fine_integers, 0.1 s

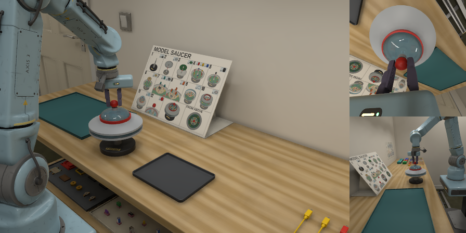R 433 145 172, 0 0 -100, -78 62 0, 25. Base. Camera -133 -666 552, 67 62 -41, 68 -74 0
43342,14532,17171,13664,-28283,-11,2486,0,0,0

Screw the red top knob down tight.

43747,14830,16971,6963,-30632,-13,17,2,0,0
